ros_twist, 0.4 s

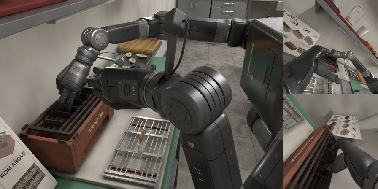R 657 17 1005, 37 -8 -93, 20 98 0, 43, tips 14 17 125, 24 74 125, 6 75 125, -10 43 56, -22 42 51. L 447 201 1202, 8 -97 -23, -99 -10 8, 96, tips 15 12 123, 21 -106 124, 4 -106 125, -13 -107 122, -28 -104 102. Base. Camera 378 652 1397, 6 -87 -49, -100 -7 -1

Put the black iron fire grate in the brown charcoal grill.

right_twist: {linear: {x: 0.000, y: -0.001, z: -0.118}, angular: {x: 0.00, y: 0.00, z: 0.00}}
right_gripper: {position: 0.028}
right_thumb: {thumb_x: 0.004, thumb_y: 0.000, thumb_z: 0.000}
right_index: {index_x: 0.000, index_y: 0.000, index_z: 0.000}
right_middle: {middle_x: 0.000, middle_y: 0.000, middle_z: 0.000}
right_ring: {ring_x: 0.000, ring_y: 0.000, ring_z: 0.000}
right_little: {little_x: 0.000, little_y: 0.000, little_z: 0.000}
left_twist: {linear: {x: 0.000, y: 0.000, z: 0.000}, angular: {x: 0.00, y: 0.00, z: 0.00}}
left_gripper: {position: 0.096}
left_thumb: {thumb_x: 0.000, thumb_y: 0.000, thumb_z: 0.000}
left_index: {index_x: 0.000, index_y: 0.000, index_z: 0.000}
left_middle: {middle_x: 0.000, middle_y: 0.000, middle_z: 0.000}
left_ring: {ring_x: 0.000, ring_y: 0.000, ring_z: 0.000}
left_little: {little_x: 0.000, little_y: 0.000, little_z: 0.000}
cmd_vel: {linear: {x: 0.000, y: 0.000}, angular: {z: 0.000}}
